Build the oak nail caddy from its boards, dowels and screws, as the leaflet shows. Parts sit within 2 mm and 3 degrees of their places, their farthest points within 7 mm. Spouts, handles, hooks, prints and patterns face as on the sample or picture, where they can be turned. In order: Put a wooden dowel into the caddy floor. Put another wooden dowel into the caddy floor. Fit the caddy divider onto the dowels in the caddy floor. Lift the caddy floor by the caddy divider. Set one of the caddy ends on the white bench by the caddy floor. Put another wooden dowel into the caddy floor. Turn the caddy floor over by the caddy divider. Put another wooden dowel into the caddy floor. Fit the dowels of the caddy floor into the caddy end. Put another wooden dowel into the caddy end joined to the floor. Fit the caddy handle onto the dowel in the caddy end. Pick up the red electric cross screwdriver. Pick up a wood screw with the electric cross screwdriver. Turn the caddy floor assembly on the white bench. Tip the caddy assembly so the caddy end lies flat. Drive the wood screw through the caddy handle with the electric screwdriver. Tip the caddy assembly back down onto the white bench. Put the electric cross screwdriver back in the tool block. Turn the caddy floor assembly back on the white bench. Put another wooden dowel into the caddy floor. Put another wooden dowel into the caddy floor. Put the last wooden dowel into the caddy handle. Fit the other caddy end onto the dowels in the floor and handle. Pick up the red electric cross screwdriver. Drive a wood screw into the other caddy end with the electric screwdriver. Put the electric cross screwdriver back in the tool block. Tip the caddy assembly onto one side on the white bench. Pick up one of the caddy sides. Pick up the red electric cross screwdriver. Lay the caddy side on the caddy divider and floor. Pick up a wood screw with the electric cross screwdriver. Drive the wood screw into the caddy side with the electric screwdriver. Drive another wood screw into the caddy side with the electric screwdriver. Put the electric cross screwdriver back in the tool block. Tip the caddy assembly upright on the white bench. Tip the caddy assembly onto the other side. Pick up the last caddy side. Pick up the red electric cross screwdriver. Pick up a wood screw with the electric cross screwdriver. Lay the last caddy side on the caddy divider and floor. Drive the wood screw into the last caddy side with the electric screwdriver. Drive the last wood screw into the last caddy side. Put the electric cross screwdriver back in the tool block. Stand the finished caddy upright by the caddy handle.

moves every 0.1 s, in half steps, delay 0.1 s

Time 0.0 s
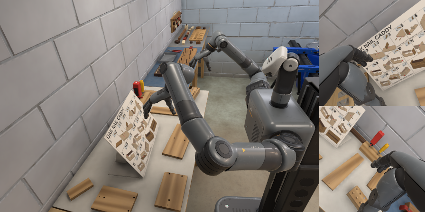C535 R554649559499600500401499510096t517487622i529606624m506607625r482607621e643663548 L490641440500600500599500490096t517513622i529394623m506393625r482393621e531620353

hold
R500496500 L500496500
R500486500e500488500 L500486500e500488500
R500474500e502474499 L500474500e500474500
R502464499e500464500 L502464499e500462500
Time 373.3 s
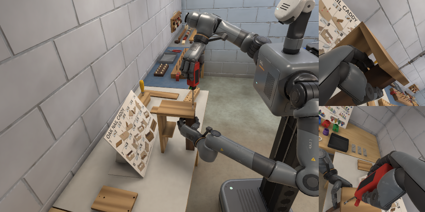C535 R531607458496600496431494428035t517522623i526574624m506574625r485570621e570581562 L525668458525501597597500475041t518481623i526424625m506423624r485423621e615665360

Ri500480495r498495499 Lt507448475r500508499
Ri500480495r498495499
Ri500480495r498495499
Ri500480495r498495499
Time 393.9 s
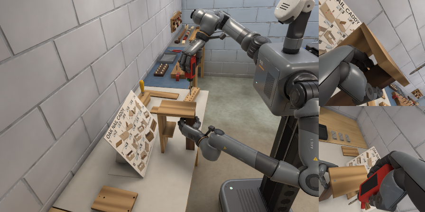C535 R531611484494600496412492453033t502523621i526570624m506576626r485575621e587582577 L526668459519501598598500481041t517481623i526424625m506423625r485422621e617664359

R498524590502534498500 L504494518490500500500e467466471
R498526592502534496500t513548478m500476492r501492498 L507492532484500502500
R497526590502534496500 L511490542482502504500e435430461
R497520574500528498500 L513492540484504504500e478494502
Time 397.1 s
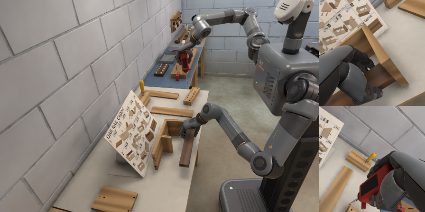C535 R528631549499600501407499536033t501523621i526569624m506576626r485575621e628583587 L527707472499600504597502475041t517481623i526424625m506423624r485423621e589669381

L500508494496500504500
L500504496
hold
hold
hold
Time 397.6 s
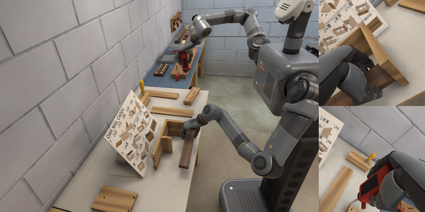C535 R528631549499600501407499536033t501523621i526569624m506576626r485575621e628583587 L527708471497600501597503475041t517481623i526424625m506423624r485423621e589669381

hold
R498496498
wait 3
Lt503466490i499520496m500510498r500505499
L500500500t500494500i500504500m500502500r500501500
L502500502t500501500i500499500m500499500r500499500
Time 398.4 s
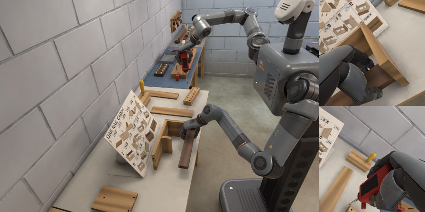C535 R528631549499600501407499536033t501523621i526569624m506576626r485575621e628583587 L527708471497600501597503475042t516482624i526424625m506423625r485423621e589669381

Lt500501500i500498500m500498500r500498500
Lt500500499i500498500m500498500r500498500
Lt501501500i500498500m500498500r500497500
Rt518549477r501492498 Lt501507499i501493500m500493500r499493500
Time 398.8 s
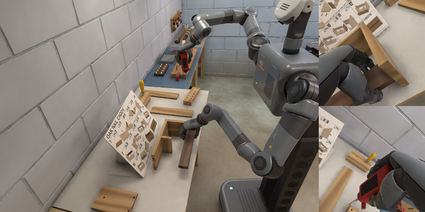C535 R528631549499600501407499536033t501523621i526569624m506576626r485575621e628583587 L527708471497600501597503475047t516485623i526421625m506421625r484420621e589669382

L502498500t501513500i501488500m500488500r499488500
L500494500t500514500i501486500m500485500r499486500
L500488500t500508501i501492500m500491500r499491500
L502474500t500503500i500498499m500497499r500497500
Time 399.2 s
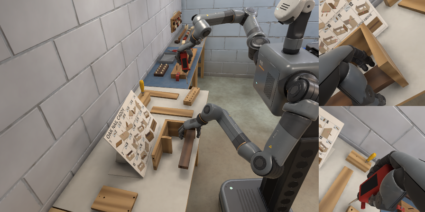C535 R528631549499600501407499536033t502523621i526569624m506576626r485575621e628583587 L527708472497600501597503475073t517497623i528408625m506407625r483407621e589669382

L502462498i500502500m500502500r500502500
L500448498t500499500i500502500m500503500r500503500e482488498
L500432498i500501500e476484500
L500418498e474484504
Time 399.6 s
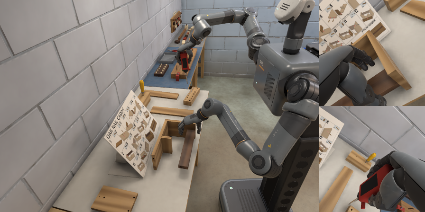C535 R528631549499600501407499536033t502523621i526569624m506576626r485575621e628583587 L527696471497600502597503475072t517498624i528409625m506408625r483408621e586667381

L502410498
L502404500
L500402500
L500400500
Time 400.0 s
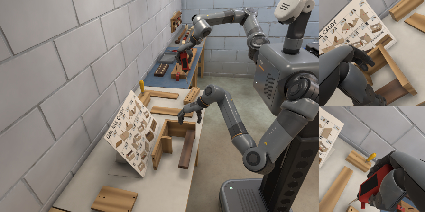C535 R528631549499600501407499536033t502523621i526569624m506576626r485575621e628583587 L527675471497600502597503475072t517497624i528409625m506409625r483408621e579664385

L500402500e456472525
L498402498
L498402498
L500410498
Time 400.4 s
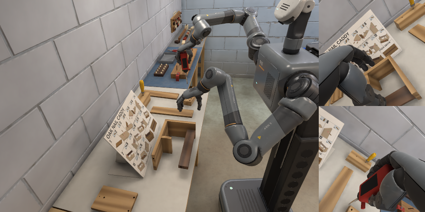C535 R528631549499600501407499536033t502523621i526569624m506576626r485575621e628583587 L527654471497600502597503475072t517497624i528409625m506409625r483408621e570657391

L502426500e462460519
L502448500e468460503
L500468498e480470498
L498486498e490486498
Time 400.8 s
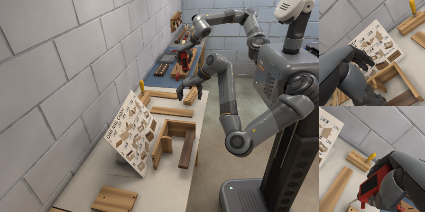C535 R528631549499600501407499536033t502523621i526569624m506576626r485575621e628583587 L527642471497600501597503475072t517497624i528409625m506409625r483408621e564651393

L500496498e498494498
Rt516549477
hold
B500500499
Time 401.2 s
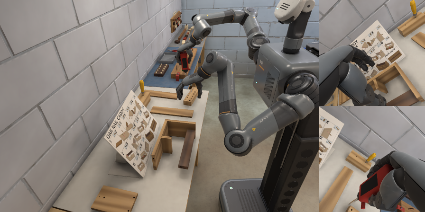C535 R528631549499600501407499536033t502523621i526569624m506576626r485575621e628582587 L527641471497600502597503475072t517497624i528409625m506409625r483408621e563649393

B499500492
B497500479
L502500502 B495500464
R506496504 B493500450
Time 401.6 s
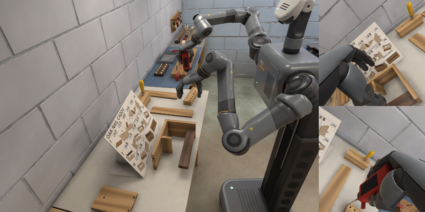C535 R533631554500600501409499541033t502523621i526569624m506576626r485575621e635583587 L528641477498600502595503470072t517497624i528409625m506409625r483408621e561649397

B491500440
R506498503 L504498504 B490501432
B489501428
R502496498 L502498498 B489501427
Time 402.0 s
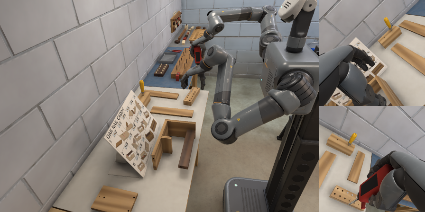C535 R555631573500600501417499556033t502523621i526569624m506576626r485575621e656582587 L536641497498600502589503454072t517497624i528409625m506409625r483408621e555649410

R501496498 L501498498 B489501430
B490501434
B492501442
B493500453
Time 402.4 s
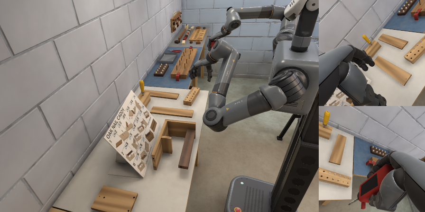C535 R587631590500600501432499573033t502523621i526569624m506576626r485575621e693582579 L552641520498600503576503435072t517497624i528409625m506409625r483408621e550649434

R496498497 B495500466
L495500496 B497500480
R494496497
R493498497 L495500496
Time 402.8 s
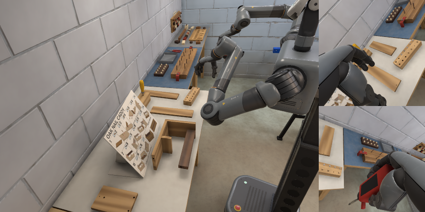C535 R598631593500600501437499578033t502523621i526569624m506576626r485575621e703582575 L558641527498600503571503430072t517497624i528409625m506409625r483408621e549649440

hold
hold
hold
hold
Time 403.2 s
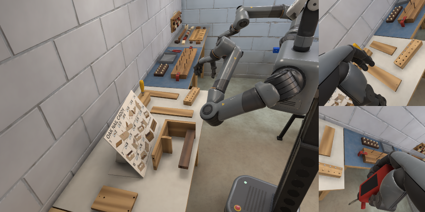C535 R597631593500600501437499578033t502523621i526569624m506576626r485575621e702583576 L557641526498600503571503430072t517497624i528409625m506409625r483408621e549649440

L502500499
hold
hold
hold
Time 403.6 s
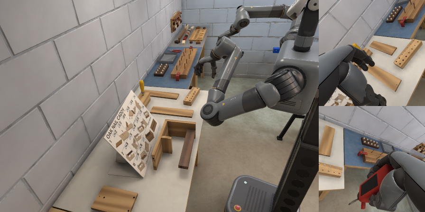C535 R597631593500600501437499578033t502523621i526569624m506576626r485575621e702583576 L557641526498600503571503430072t517497624i528409625m506409625r483408621e549649440

L495496491502500499500t500497500i500504500m500504500r500504500e495498487
Rt515549477r501493499 L484494481504500495500t500491500i499509500m500509500r501509500e490496468
L468490463510500489500t500489500i499512500m500512500r501512500e490502441
L453484444515498486500t500489500i499512500m500512500r501512500e500514426
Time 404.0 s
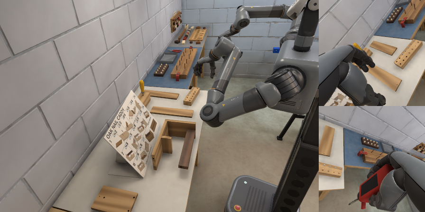C535 R597631593500600501437499578033t501523621i526569624m506576626r485575621e702582576 L554640522502600507571503430057t517490624i527417625m506417625r484417621e548649433

L442480430517498482500t500491500i500505500m500505500r500505500e513526420
L436478424520498479500t500498500i500504500m500504500r500504500
L433478424520498479500t500498500m500502500r500502500
L434480425521498480500t500498500i500503500
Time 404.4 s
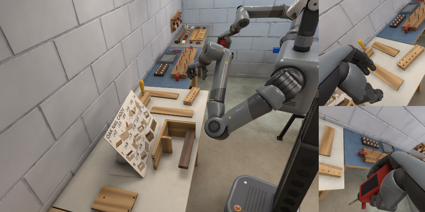C535 R597631593500600501437499578033t501523621i526569624m506576626r485575621e702582576 L540635507517596521573502431043t517484624i526424625m506424625r485423621e552655417

L434480425521498480500t501487498i499508499m500504499
L433480424521498480500t500498500i500501500m500501500
L433482424521498480500i500498500
L436490424519498481500e517504459
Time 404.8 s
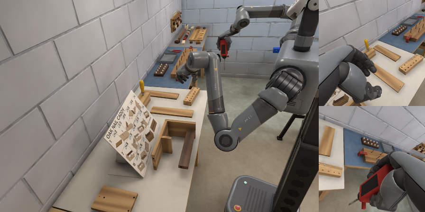C535 R597631593500600501437499578033t501523621i526569624m506576626r485575621e702582576 L528631493529589535574503432034t517477623i526428625m506426624r485424621e558660410

L440506427520496483500m500499500e523508453
L445524428520492486500e538522466
L454544432519490489500t500501500
L458560434520488490500
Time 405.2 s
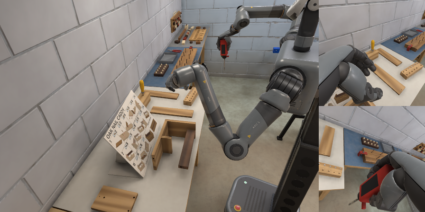C535 R597631593500600501437499578033t501523621i526569624m506576626r485575621e702582576 L514635476538577551577504436039t517481624i526425625m506425625r485424621e567665400

L461568435518486491500
L461568435518488491500
Rt518548478r501492498 L461570435518488491500
L459570436519486493500
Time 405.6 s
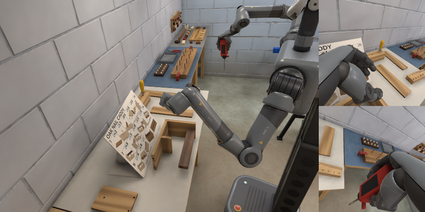C535 R597631593500600501437499578033t501523621i526569624m506576626r485575621e702582576 L505650462537566565583508445040t517481624i526425625m506425625r485424621e579672398

L460570438519486493500
L462570437518488491500
L461570435520488490500
L461570435520486490500
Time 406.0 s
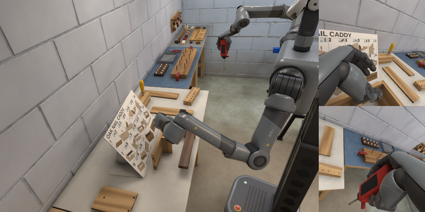C535 R597631593500600501437499578033t502523621i526569624m506576626r485575621e702582576 L496665448534552578589510455040t517481624i526425625m506425625r485424621e585675398

L462570437518486491500
L462568437519488493500
L460568438519488493500
L462570437518486491500
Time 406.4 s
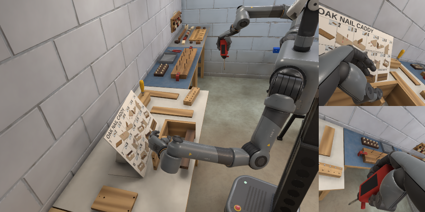C535 R597631593500600501437499578033t502523621i526569624m506576626r485575621e702582576 L488680435529538588593510465040t517481624i526425625m506425625r485424621e584675399

L462570437518486491500
L462568437518488491500
L466570448515488491500
L470568462514488492500
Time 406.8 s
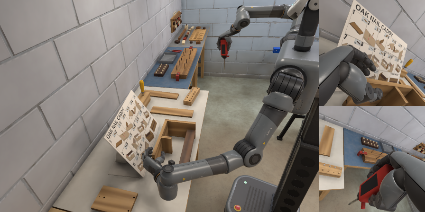C535 R597631593500600501437499578033t502523621i526569624m506576626r485575621e702582576 L480694423522523595596509475040t517481624i526425625m506425625r485424621e574669399

L480548486510492494500
L492530507505496497500
L503514517502498499500
L506504517
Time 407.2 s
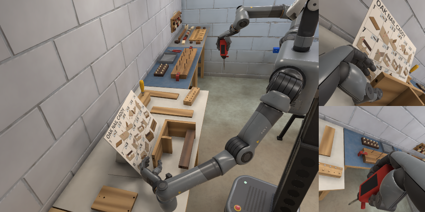C535 R596631593500600501437499578033t502523621i526569624m506576626r485575621e702583576 L476701422519517597598508479040t517481624i526425625m506425625r485424621e569666399

L503502510
Rt515549477r501493499
hold
hold
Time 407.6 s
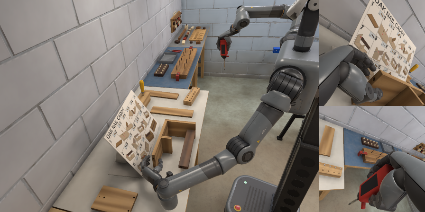C535 R597631593500600501437499578033t501523621i526569624m506576626r485575621e702582576 L477701424519517597598508480040t517481624i526425625m506425625r485424621e570667400

L499498503
L501500509
L500500516
L501502521500498500500
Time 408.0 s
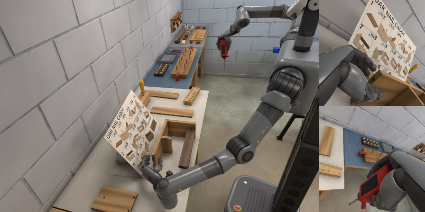C535 R597631593500600501437499578033t501523621i526569624m506576626r485575621e702582576 L477701426519517597598508480040t517481624i526425625m506425625r485424621e570668401

L503504524
L504504523
L504502519
L504502514
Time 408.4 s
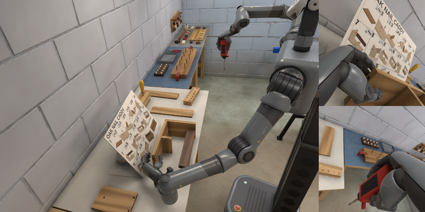C535 R597631593500600501437499578033t501523621i526569624m506576626r485575621e702582576 L478702431518517597598508480040t517481624i526425625m506425625r485424621e573671404

L502500508
hold
L500500500
hold
L500500500
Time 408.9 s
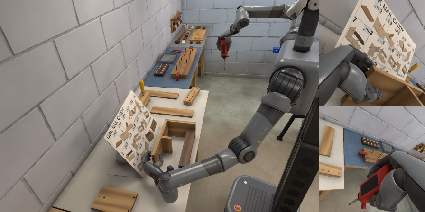C535 R597631593500600501437499578033t501523621i526569624m506576626r485575621e702582576 L478702432518517597598508480040t517481624i526425625m506425625r485424621e574671404

hold
Lt500497500i500503500m500503500r500503500
Lt500494500i500505500m500505500r500505500
Lm500505500r500505500
Lt500495500i500505500m500505500r500505500
Lt500496500i500505500m500505500r500505500
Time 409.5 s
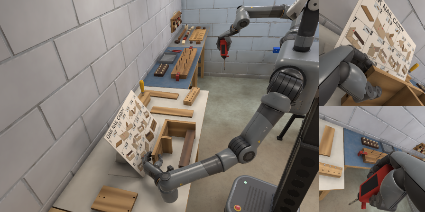C535 R597631593500600501437499578033t501523621i526569624m506576626r485575621e702582576 L478702432518517597598508480029t517476624i526430625m506430625r485430621e574671404

Lt500496500i500505500m500505500r500505500
Rt518549478 Lt500496500i500505500m500505500r500506500
Lt500496500i500505500m500505500r500506500
Lt500495500i500505500m500505500r500506500
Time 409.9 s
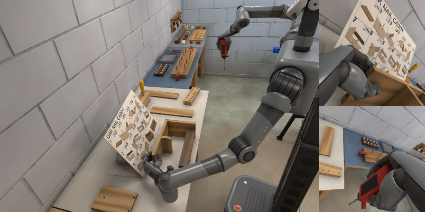C535 R597631593500600501437499578033t502523621i526569624m506576626r485575621e702582576 L478702432518517597598508480018t517471624i525436625m506436625r486436621e574671404

Lt500495500i500505500m500505500r501506500
Lt500497500i499505500m500505500r501506500
Lt500500499i500501500m500503500r501506500
Lt502479493i499511496m500505498r500504499
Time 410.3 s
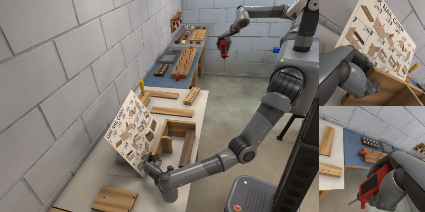C535 R597631593500600501437499578033t502523621i526569624m506576626r485575621e702582576 L478702432518517597598508480013t517470624i525440625m506441625r487443622e574671404

Lt505460481i498521490m500510495r501507497
Lt508449468i498528485m500514492r501509496
Lt508451469
Lt509451469i498529485m500515492
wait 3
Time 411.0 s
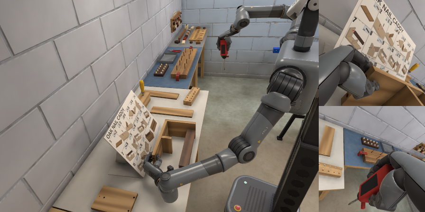C535 R597631593500600501437499578033t502523621i526569624m506576626r485575621e702582576 L478702432518517597598508480009t516467623i525441625m506442624r487443622e574671404

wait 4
Rt515549477
hold
hold
L500498500
L500496500
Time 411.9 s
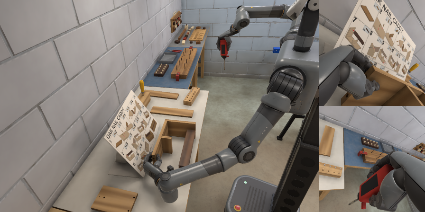C535 R597631593500600501437499578033t501523621i526569624m506576626r485575622e702583576 L478702432518517597598508480009t516467623i525441625m506442624r487443622e574671404

L500486504496500500500
L501474509489500502500
L504464514486500504500
L508456516484500505500
